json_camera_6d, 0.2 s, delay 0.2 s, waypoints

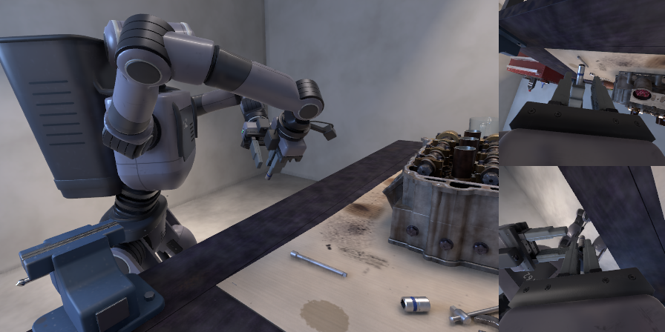R 61 -1 727, -22 60 77, 24 80 -55, 13. L 48 -11 775, 18 81 -56, 96 -2 29, 38. Camera 358, -5 -96 -28
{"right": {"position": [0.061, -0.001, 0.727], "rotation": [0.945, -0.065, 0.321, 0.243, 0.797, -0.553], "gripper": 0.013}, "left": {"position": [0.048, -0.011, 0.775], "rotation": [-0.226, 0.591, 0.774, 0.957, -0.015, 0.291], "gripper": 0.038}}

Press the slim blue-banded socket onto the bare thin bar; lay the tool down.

{"right": {"position": [0.060, 0.000, 0.728], "rotation": [0.946, -0.068, 0.316, 0.242, 0.797, -0.553], "gripper": 0.000}, "left": {"position": [0.051, 0.017, 0.759], "rotation": [-0.228, 0.594, 0.772, 0.955, -0.019, 0.296], "gripper": 0.038}}
